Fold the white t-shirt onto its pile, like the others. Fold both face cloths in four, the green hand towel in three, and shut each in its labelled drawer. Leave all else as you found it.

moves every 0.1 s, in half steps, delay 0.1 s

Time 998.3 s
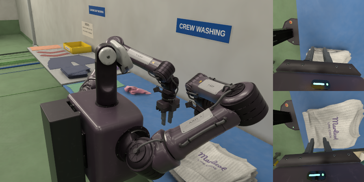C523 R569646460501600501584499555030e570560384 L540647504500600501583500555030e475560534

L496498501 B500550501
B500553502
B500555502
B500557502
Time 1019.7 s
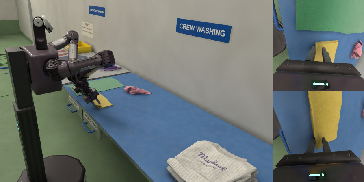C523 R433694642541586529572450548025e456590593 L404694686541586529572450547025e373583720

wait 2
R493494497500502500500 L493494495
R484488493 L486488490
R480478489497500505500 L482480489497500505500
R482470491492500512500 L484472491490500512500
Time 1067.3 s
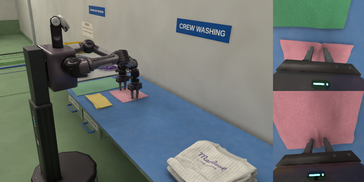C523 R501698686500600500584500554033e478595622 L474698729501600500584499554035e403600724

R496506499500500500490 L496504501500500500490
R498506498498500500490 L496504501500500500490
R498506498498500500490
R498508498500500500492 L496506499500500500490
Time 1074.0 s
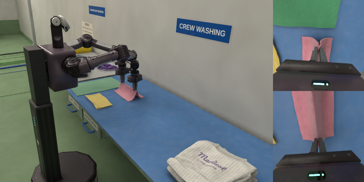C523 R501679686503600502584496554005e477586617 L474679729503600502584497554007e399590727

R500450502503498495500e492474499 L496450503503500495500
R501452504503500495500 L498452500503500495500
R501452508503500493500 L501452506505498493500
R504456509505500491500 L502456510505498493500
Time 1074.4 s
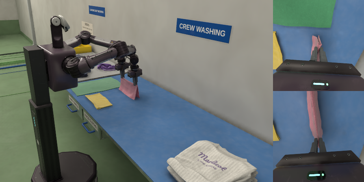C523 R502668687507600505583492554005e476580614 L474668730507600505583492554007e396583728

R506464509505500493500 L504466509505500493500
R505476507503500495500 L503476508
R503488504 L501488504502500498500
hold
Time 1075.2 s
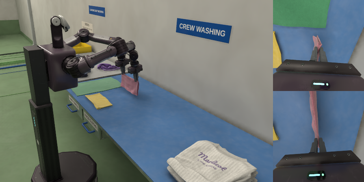C523 R504661689511599508583486554005e475577613 L475661732511599508583487554007e394579729

hold
hold
hold
hold
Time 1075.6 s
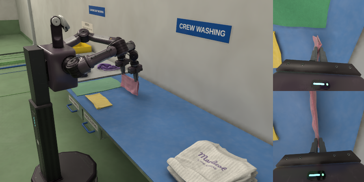C523 R504661689511599508583486554005e475577613 L476661732511599508583487554007e394579729

hold
hold
hold
hold
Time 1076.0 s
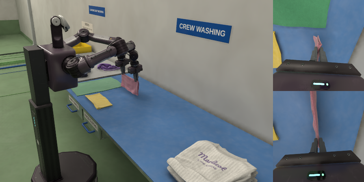C523 R504661689511599508583486554005e475577613 L475661732511599508583487554007e394579729

hold
hold
hold
hold
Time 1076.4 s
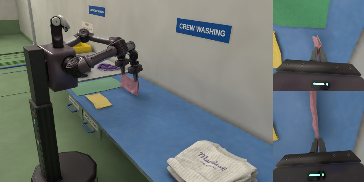C523 R504661689511599508583486554005e475577613 L475661732511599508583487554007e394579729

hold
hold
R493508495 L491508497e502500498
R486516492502500498500 L487516494502500498500
R482524489 L482524491
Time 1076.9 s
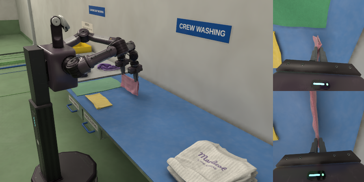C523 R503662689511599508583486554005e475577613 L475662731511599508583487554007e393579729

R479528487501498496500 L478530488501500496500
R477530486 L475532486503500495500
R475530484502500498500 L475530484
R475528482503500495500 L475528484503500495500
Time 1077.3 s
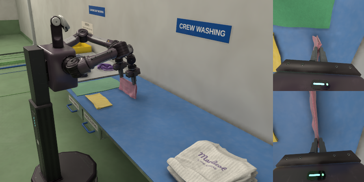C523 R499669686514599509582484555005e477580609 L471669729514599510582483554007e390581734

R476528482505500495500e505508485 L475528484503498493500
R475526482503500495500 L473526483503500495500
R473524483503500493500 L473526483503500495500
R472526481503500493500 L471526483503500495500
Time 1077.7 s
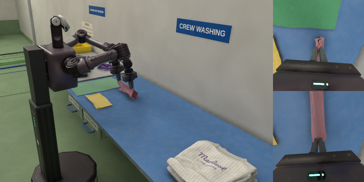C523 R494675682517598512581480554005e478581605 L466675725517598512582479554007e387583738

R472524481503500495500 L470524481503500495500
R472524479503500495500 L472522481503500493500
R470524479503500495500 L470522481505500493500
R470522481505500493500 L470522481505500495500e497504505
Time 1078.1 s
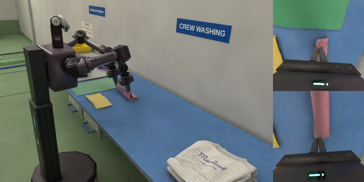C523 R488681678521597514580475554005e480584601 L460681721521597514581475553007e384585741

R472520481505500493500 L470522481505500493500
R472520481505500493500 L470522481506500491500
R470522481506500491500 L470522481506500491500
R470520481506500491500 L470520481506500491500
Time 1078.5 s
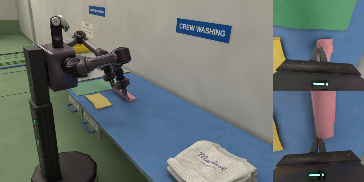C523 R482686674526595518579469553005e481586598 L454686717526595518579468552007e382586743

R470518479506500491500e500506502 L470518481506500491500
R470516479506500489500 L470516481506500491500
R470514479506500489500 L468514479506500491500
R470512479508500490500 L468512479508500490500e511506494
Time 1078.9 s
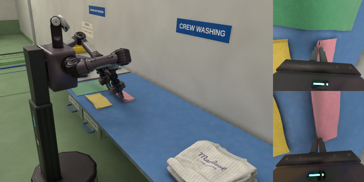C523 R476691670533592523576460551005e481588597 L448691713533592523576460550007e382588744

R470512479508500490500e506522499 L470512479508500488500e513504492
R475508482506500491500e506530501 L475508484506500491500
R482504489505500493500e504524501 L482504489505500495500
R491502495501500496500e502512502
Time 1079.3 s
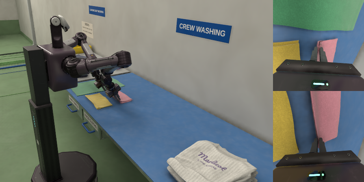C523 R470693665540587528573451548005e482592597 L441693709540587528573451548007e384589743

L496500499
R498498500
R498498498
R498498498500500500520 L498498500500500498518
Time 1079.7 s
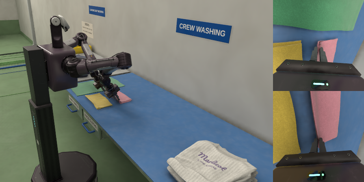C523 R469694665541587528572450548005e482594597 L440694708541587529573450548007e385590742

hold
hold
hold
hold
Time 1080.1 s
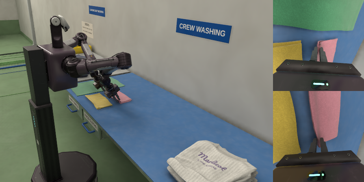C523 R469694665541587528572450548019e482594597 L440694708541587528572450548007e385590742

hold
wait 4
R496498499 L498498498
R489492494 L491492494
R482482491 L484484489
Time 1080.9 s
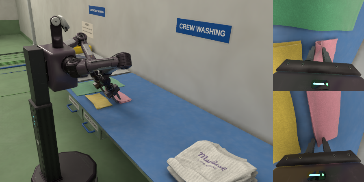C523 R468693665541587528572450548025e482594597 L440693708541587528572450548025e385589742

R480470489495500507500 L481472487495500505500
R482462489490500512500 L482462489490500512500
R486458490490500514500 L484458493490500514500
R491456495490500514500 L491456495490500514500
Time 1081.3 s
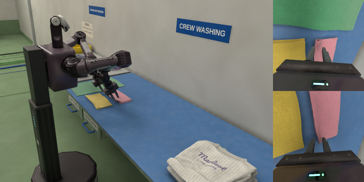C523 R465688662537589525574455550025e482590596 L437688706537589525574455549025e382586743

R493454497490500514500 L493456495490500514500
R495454497492502512500 L493454497492500512500e478472502
R495454497492502512500e490472488 L495454497492500512500
R493452497492500512500e488470490 L495452495492500512500
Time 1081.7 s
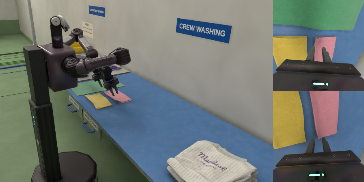C523 R464677661526595518579468552025e479583590 L435677705527595518579467552025e375579745

R493452497492500512500e486466492 L493452497492500512500
R493452497492500512500e483460495 L494452499492500512500e484470493
R494450499492500512500e481456495 L496450499492500512500e485460486
R495452497492500512500e479460496 L493452497492500512500e488466488
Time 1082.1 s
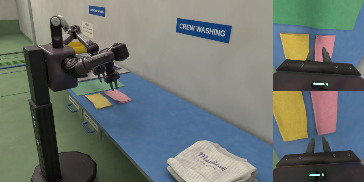C523 R463667661519597513581477553025e477577588 L435667704519597513581477554025e372574744

R495460497494500509500e484472499 L495462497494500509500
R496472501495500505500 L498474498495500507500
R498486500 L498486498
hold
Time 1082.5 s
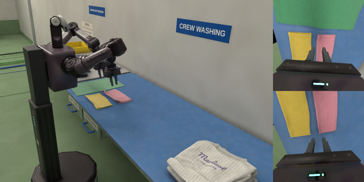C523 R462658661512599508583486554025e473570587 L434659704512599507583486555025e370569742

hold
hold
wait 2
R500500500 L498500502
hold
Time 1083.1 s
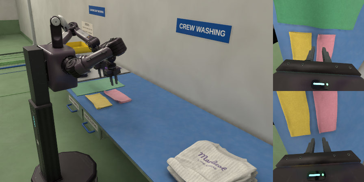C523 R462658661512599508583486554025e473570587 L434658704512599507583486555025e370569742

hold
hold
B498500500
B491500499
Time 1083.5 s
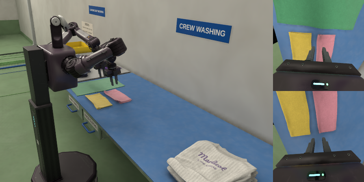C523 R463659661512599508583486554025e473570587 L434659704512599507583486555025e370569742

L498498498 B482500499
B473500498
B465501498
B457501497
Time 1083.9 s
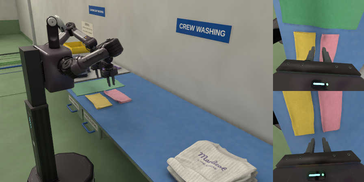C523 R454659653512599508583486554025e464570579 L426659697512599507583486554025e361569735

B450501497
B445501496
L498500498 B440501496
B436501496
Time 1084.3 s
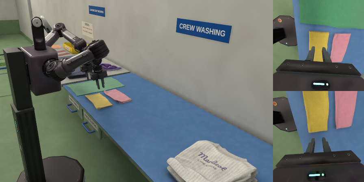C523 R434659638512599507584486553025e443570563 L407659681512599507583486553025e343569721

B434501495
B433501495
B433501496
B434501496
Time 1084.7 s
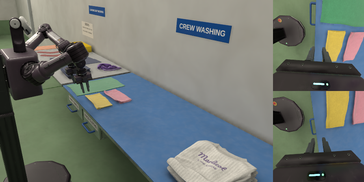C523 R413658621512599507584486552025e425570549 L386659665512599507584486552025e326569707

B438501495
B442501496
B446500497
B452500497
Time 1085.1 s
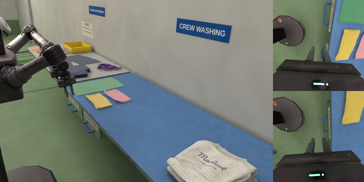C523 R391658604512599507585486551025e401570532 L364659648512599507585486551025e304569691

B460501497
B468501497
B476500498
B484500499
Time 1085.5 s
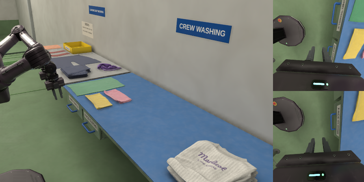C523 R376658592512599507585486550025e383570518 L350659637512599507585486550025e288569679

hold
hold
hold
hold
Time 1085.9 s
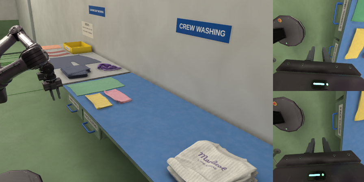C523 R375659592512599507585486550025e382570517 L349659636512599507585486550025e287569678

hold
hold
hold
hold
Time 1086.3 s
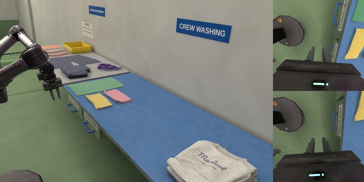C523 R375658591512599507585486550025e382570517 L349659636512599507585486550025e287569678

hold
hold
R503518504503500495513
R507540507508498488500
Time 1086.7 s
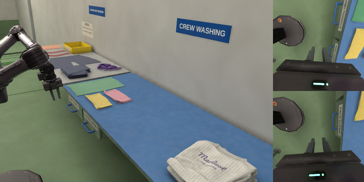C523 R376659592513599507585485550025e382570517 L349659636512599507585486550025e287569678

R514560512511498484500
R519572515513498481500
R524576518515496479500e516532532
R524576520514496477500
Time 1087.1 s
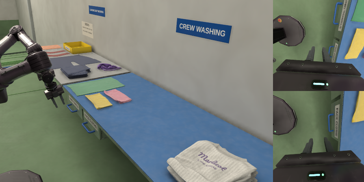C523 R380674595525596516582471550038e385576520 L349659636512599507585486550025e287569678

R526574522514498477500
R529572523515498479500e525574516
R529572523515496479500e525594502
R530572523517496479500e518586501
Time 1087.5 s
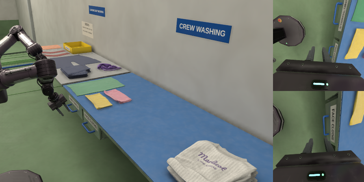C523 R386690600539588526574453547038e390587527 L349659636512599507585486550025e287569678

R533568525516498477500e508578497
R533566527516498477500e506582489
R535566528516498477500e498578488
R540564530516500477500e498566500
